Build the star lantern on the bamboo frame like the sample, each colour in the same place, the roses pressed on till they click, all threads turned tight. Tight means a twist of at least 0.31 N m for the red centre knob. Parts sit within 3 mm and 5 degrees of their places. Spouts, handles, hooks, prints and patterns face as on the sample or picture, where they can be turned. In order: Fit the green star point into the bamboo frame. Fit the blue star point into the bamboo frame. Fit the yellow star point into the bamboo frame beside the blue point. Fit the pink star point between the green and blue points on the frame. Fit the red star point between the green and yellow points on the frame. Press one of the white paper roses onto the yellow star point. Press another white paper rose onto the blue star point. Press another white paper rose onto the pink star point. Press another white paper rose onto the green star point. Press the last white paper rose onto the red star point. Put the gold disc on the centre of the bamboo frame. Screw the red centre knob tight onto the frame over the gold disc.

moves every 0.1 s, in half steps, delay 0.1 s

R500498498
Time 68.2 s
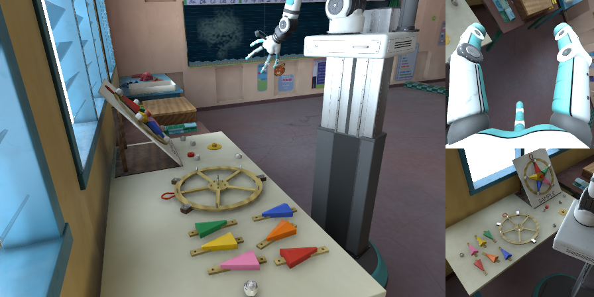C521 R549534668457564564586508550158t500410647i585472647m553573647r447573647l415472647e597399597

R492500495500498500500t500504500i496501500m498497500r502497500l504501500
R481500490498496500500t500507500i493502500m496494500r504494500l507502500
R466502483496492498500t500510500i491503500m494492500r506492500l509503500
R450502475494490497500t500510500i490503500m494491500r506491500l510503500
R433502463490486497500t500509500i490503500m494491500r506491500l510503500
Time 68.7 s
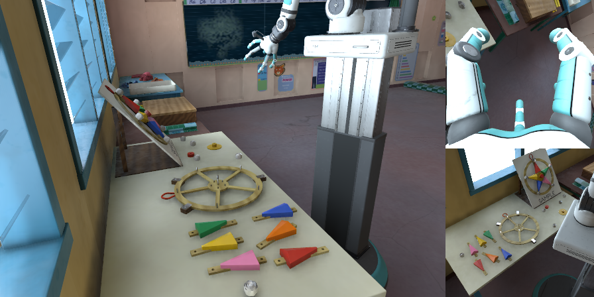C521 R544534666455565561584509553146t500419647i577475647m548566647r452566647l423475647e596399596

R420504452488482497500t500506500i491503500m495493500r505493500l509503500
R411502443488480495500t500505500i497501500m498497500r502497500l504501500
R408502433488478495500t500501500m499500500r501500500l500501500
R409502423488476495500t500505501i486505500m491488500r509488500l514505500
R412500417489476493500t500497500i499501500m499499500r501499500l501500500
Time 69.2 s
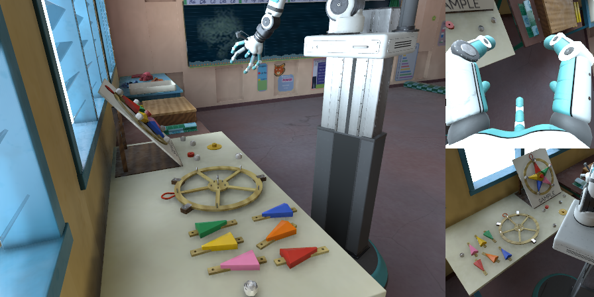C521 R520535650448573545574511567129t500427647i569477647m543559647r457559647l431478647e589399592

R416498411489478491500t500500499i500500499l500500499
R423496406489478491500t500501499
R427494400489478491500
R434494397489478491500i501500500l499500500
R440492394491478491500
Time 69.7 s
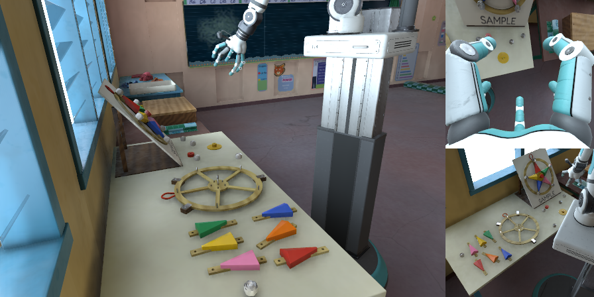C521 R498535624448581526560513579125t500429647i567478646m541557647r459557647l433478646e583400584

R444490390491478491500
R451490385493478489500
R458488379493478489500
R464486376495480489500
R472486377495480487500
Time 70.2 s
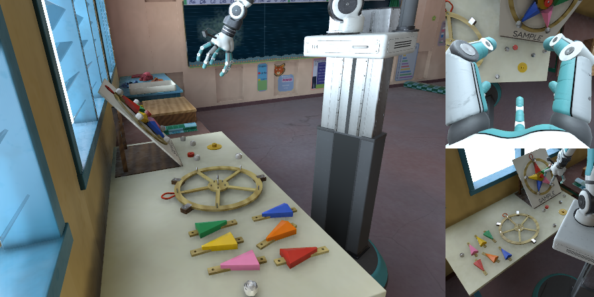C521 R484533593453588510543513589125t500430647i567478647m541557647r459557647l433478647e579400575

R480488377495478487500
R488486380495478487500
R496484381495480487500
R500482379495480487500
R508482380497480488500
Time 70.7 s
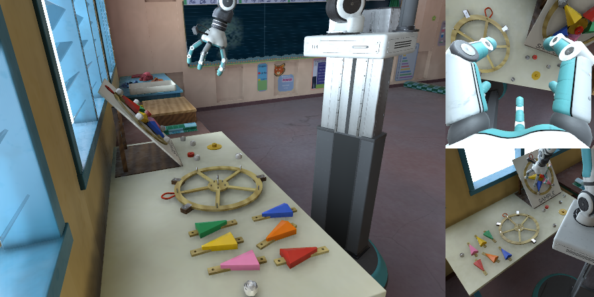C521 R480530559464593499527512596125t500430647i567478647m541557647r459557647l433478647e577401565

R514480381499480488500
R519478387499480488500
R524480394499482490500
R527482408499484490500
R526484424499486492500
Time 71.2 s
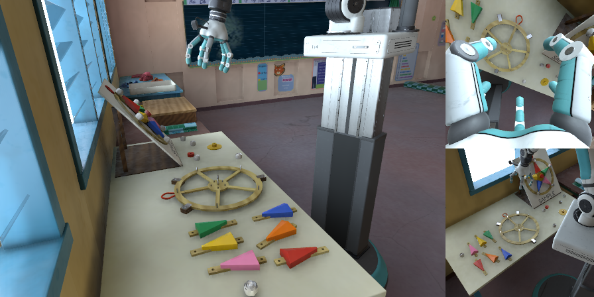C521 R485525526475597494510509599125t500430647i567478647m541557647r459557647l433478647e577401555

R522486444499490494500
R518490460501492494500
R510494477
hold
R502498502
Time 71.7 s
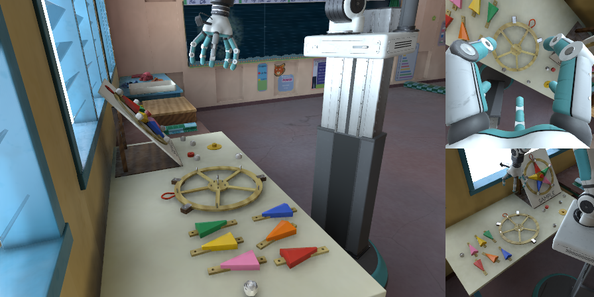C521 R489522514480598493503508600125t500430647i567478647m541557647r459557647l433478647e578402550

hold
hold
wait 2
R502496504
hold
hold
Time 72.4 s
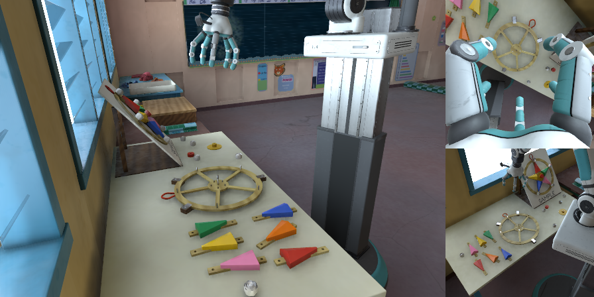C521 R490522514480598492503508600125t500430647i567478647m541557647r459557647l433478647e579402550

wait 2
R502504502
R502512502e498514500
R502520502e500524500
R502526502e500532500
R502534502e500536500
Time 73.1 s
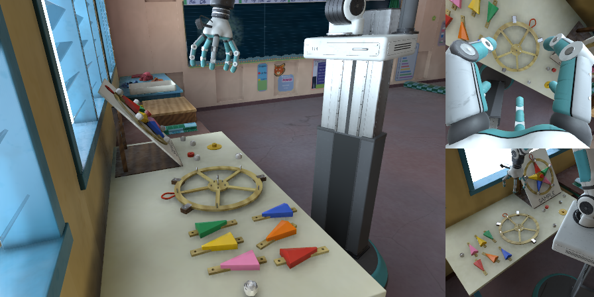C521 R490525514481598492503508600125t500430647i567478647m541557647r459557647l433478647e579404550

R502542502e496542500
R500548502e494544497
R500546502e496542498
R502538502e500540500
R504538502e500540500
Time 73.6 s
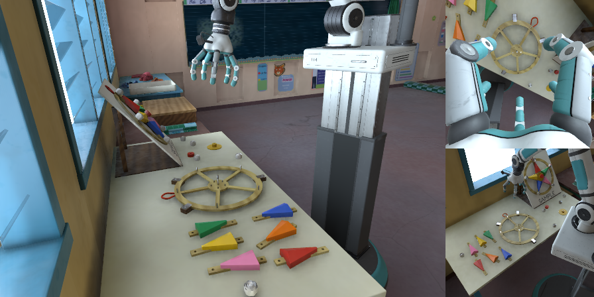C521 R489539514480598492503508600125t500430647i567478647m541557647r459557647l433478647e578418550

R502536502e500540500
R502536502e500540500
R502538502e498540500
R502538502e498540500
R502536502e500540500
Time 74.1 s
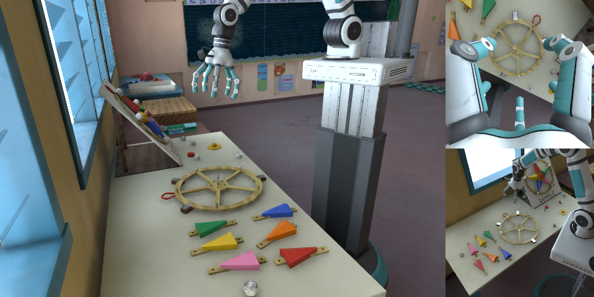C521 R490548514480598492503508600125t500430647i567478647m541557647r459557647l433478647e578427550

R502538502e500540500
R502538502e498540500
R500536502e498540500
R500534502e500540500
R502538502e500540500
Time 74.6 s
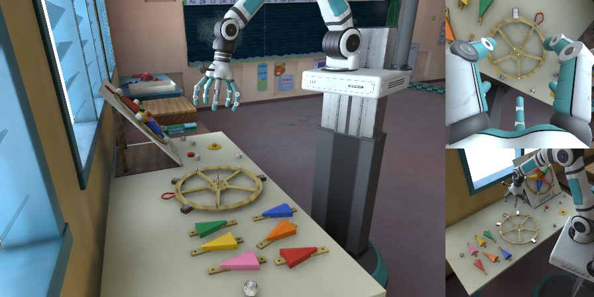C521 R489559514480598492503508600125t500430647i567478647m541557647r459557647l433478647e578438550

R502538502e500540500
R502540502e498540500
R502536502e500540500
R502538502e500540500
R502538500e498540500
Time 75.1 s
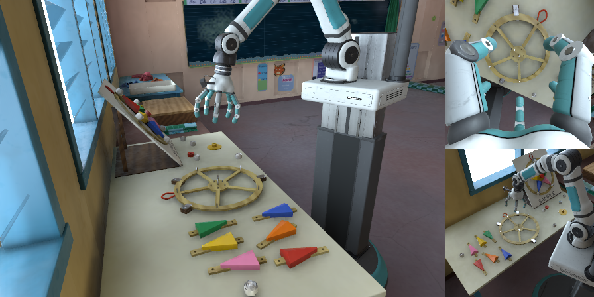C521 R490571514480598492503508600125t500430647i567478647m541557647r459557647l433478647e578449550

R502538500e498540500
R500536502e500540500
R500536502e500540500
R502536502e500540500
R502540502e498540500
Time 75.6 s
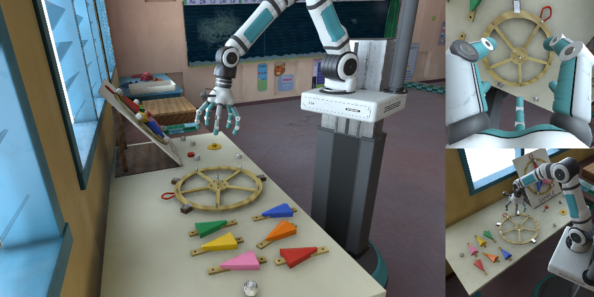C521 R489581514480598492503508600125t500430647i567478647m541557647r459557647l433478647e578460550

R502538502e498540500
R502536502e500540500
R502532502e502538502
R502524502e504536502
R500516502e504524502
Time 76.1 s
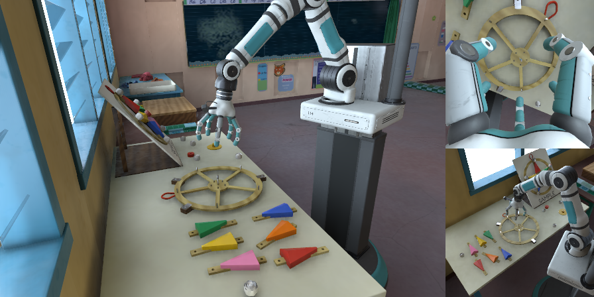C521 R490592514480598492503508600125t500430647i567478647m541557647r459557647l433478647e578471550

R500508502e500512500
hold
hold
B501501500
B507506500
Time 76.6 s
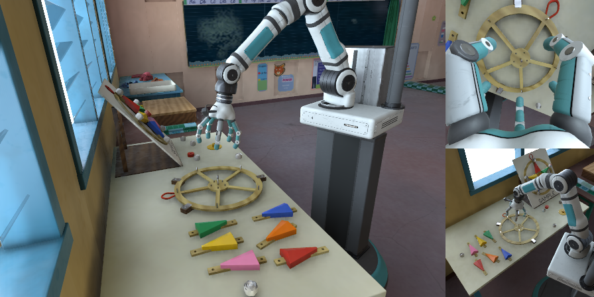C521 R489594514480598492503509600125t500430647i567478647m541557647r459557647l433478647e579474550

R502500500 B517515500
B529525500
B537532500
B540535500
B538534500
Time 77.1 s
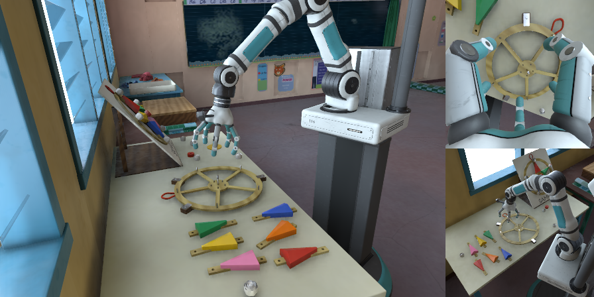C521 R486595493480598492503508600125t500430647i567478647m541557647r459557647l433478647e575474529

B532528500
B522519500
B510508500
hold
hold
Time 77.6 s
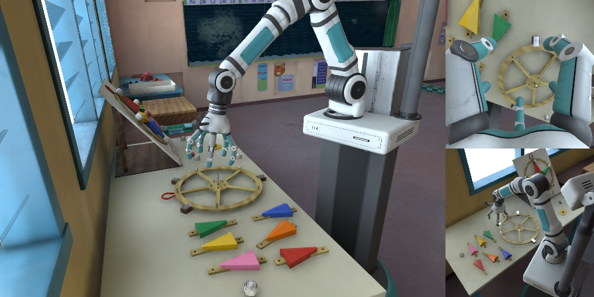C521 R484595479480598493503508600125t500430647i567478647m541557647r459557647l433478647e574474516

hold
hold
hold
hold
hold
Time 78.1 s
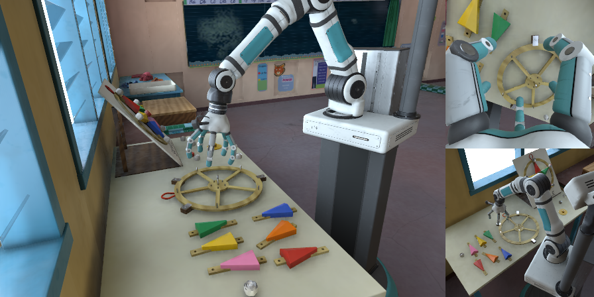C521 R484595480480598492503508600125t500430647i567478647m541557647r459557647l433478647e573474516

R497498490t500501500i499500500l501500500
R493498473t500505500i495501500m498497500r502497500l505501500
R488498457498498502500t500508500i492502500m496494500r504494500l508502500
R484500442497498506500t500510500i490503500m494492500r506492500l510503500
R479510426493498509500t500508500i489504500m494491500r506491500l511504500
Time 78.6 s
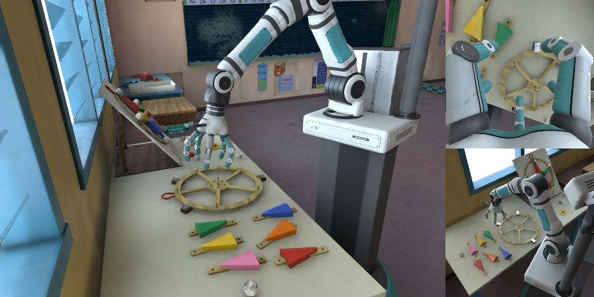C521 R482594472479597491502509600116t500436647i562480647m539554647r461554647l438480646e572475514

R476528417491496511500t500506500i495502500m494492500r506492500l505502500
R481562432493494509500t500504500i495502500m497497500r503496500l505502500
R487594450496494504500t500494500i498501500m499499500r501499500l502501500
R491604469500494498500t500505500i486505499m492488498r508489498l514505499
R493596485503494494500t500502500i499500500m499499500r501499500l501500500
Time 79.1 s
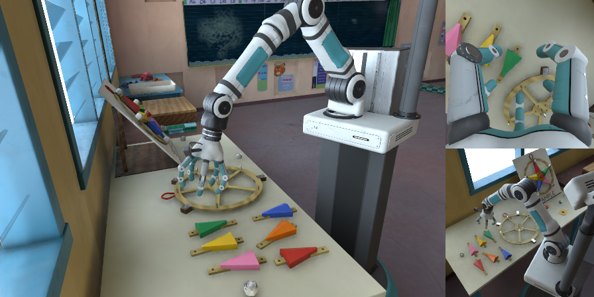C521 R476611454474596486498514599100t500440647i553483647m533546647r467546647l447483646e562485503

R498578496503496492500t500506499i494502499m497495499r504495499l506502499
R500562500503498494500t500501500i505498500m503504500r497504500l495498500
R502544500m502503500
R502526500
R502510502500500500500
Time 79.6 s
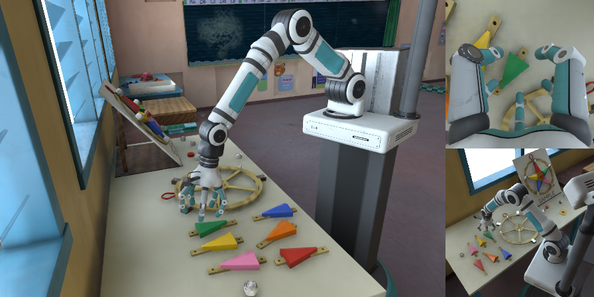C521 R476629452480597488496511599092t500445647i551483646m532543646r468543646l449483646e552497497

hold
R500500502
hold
R500500502500500498500t500502500i498501500m499499500r501499500l502501500
R500508500505498492500t500505500i495502500m497496500r503496500l505502500
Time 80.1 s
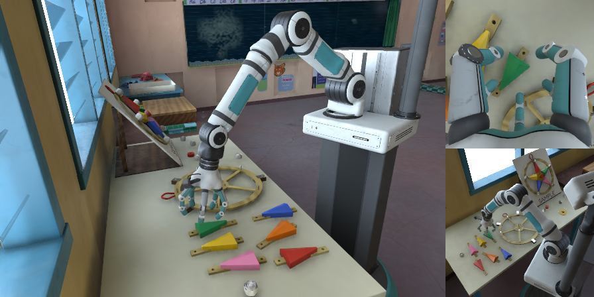C521 R476630452480597488496511599094t500445647i552483646m532544646r468544646l448483646e552498496

R500520496510498485500t500509500i492503500m495493500r505493500l508503500
R499532494512498481500t500511500i490503500m494491500r506491500l510503500
R499540494512498481500t500511500i489503500m493490500r507491500l511503500
R500538496510500485500t500504500i493502500m496494500r504494500l507502500
R500532498505500488500t500501500i499500500m499499500r501499500l501500500
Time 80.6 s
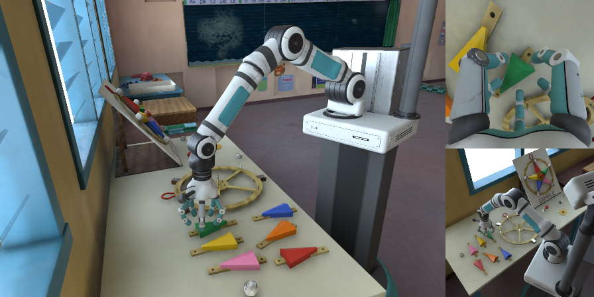C521 R476639451495600498495502600069t500458647i541487646m525535647r475535646l460487646e546508493

R500524500503500494500t500502500i500500501m500499500r500500501l500500501
R502516502t500505500i497501500m498497500r502498500l503501500
R502506502r503496500
R502502502t500501500i498501500m499499500r501498500l502501500
hold
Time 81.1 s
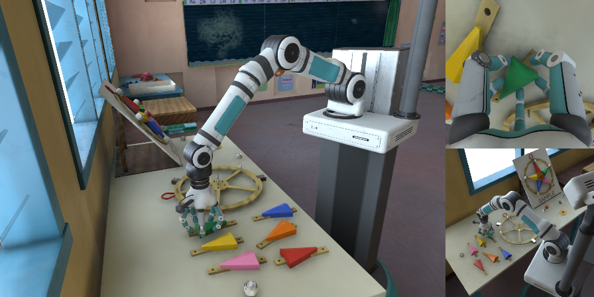C521 R476644451499600500495500600062t500462647i537488646m523531647r477532647l463487647e543515491

Rl500501500
hold
hold
hold
R500494502
R500488502
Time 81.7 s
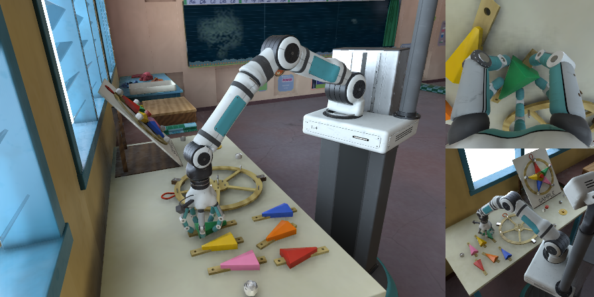C521 R476644451499600500495500600063t500461647i537488647m523532647r477533647l462487647e543515491

R500484500t500502500i498500500m499499500r501498500l502501500
R502480500
R502480502m499498500
R500484502i499501500m499499500
R500490502r501499500
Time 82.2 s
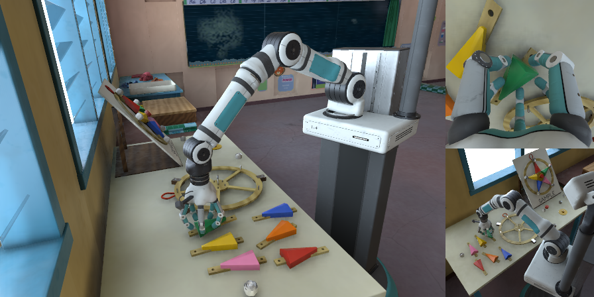C521 R476640450499600499495500600060t500463647i536488647m522531647r478531647l464488647e544512491

Rr501498500l501501500
hold
hold
hold
hold
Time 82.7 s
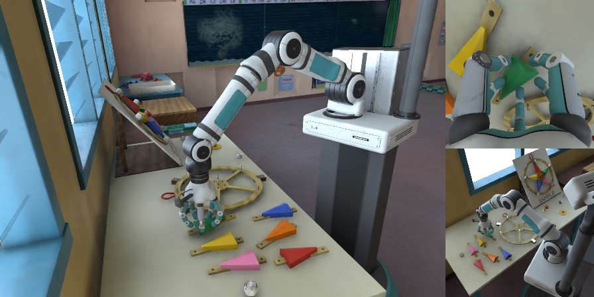C521 R476639450499600499495500600059t500463647i535489647m522530647r479530647l464488647e545512492

Rt500498500i501499500m501501500r499500499l500501499
Rt500495500i505498500m503504500r496503499l496500499
Rt500492500i508497500m505507500r493507499l491498499
Rt500490500i510497500m506508500r491510500l488496500
Rt500489500i511496500m507509500r493510500l488496500
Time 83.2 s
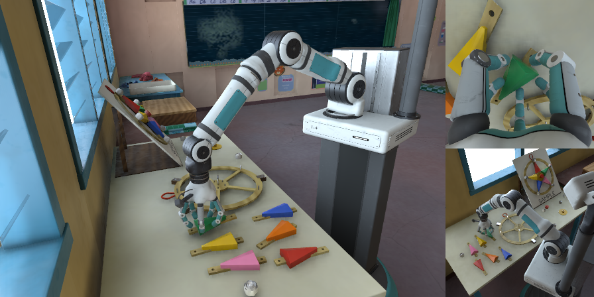C521 R476639450499600500495500600066t500458647i539487647m524533647r476533646l461488646e545512492

Rt500489500i511496500m507509500r494509501l490496501
hold
hold
Ri502500500m501502500
hold
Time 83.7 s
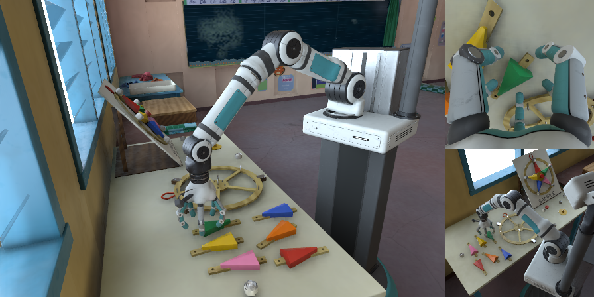C521 R476639450499600500495500600094t500445647i552483647m532544647r467544647l448483647e545512492

hold
hold
hold
R502496502
hold
R500496502
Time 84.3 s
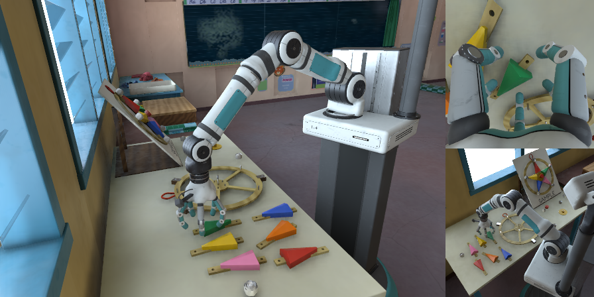C521 R476639451499600500495500600095t500445647i553483647m533545647r467544647l448483647e545512492

R500496502
R502494502
R502486500
R502476500
R502464502
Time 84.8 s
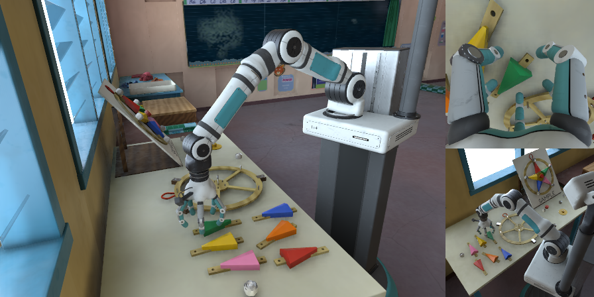C521 R476637450499600500495500600095t500445647i553483647m533545647r467544647l448483647e545511492

R506460505500500502500
R513472509495502510500
R521490512488504517500
R517498510486504519500
R510498505488504519500
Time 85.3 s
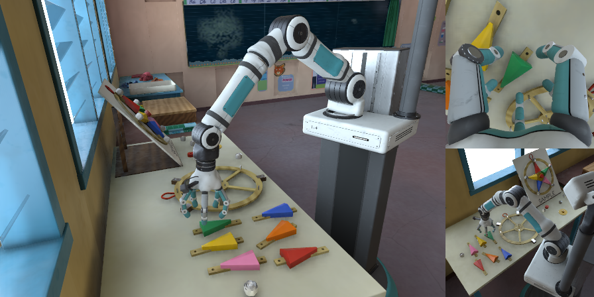C521 R479631452490599494497506600095t500445647i553483647m533545647r467544647l448483647e550501495

R504500502491504513500
R504500502495502510500
hold
hold
R500498502498500500500
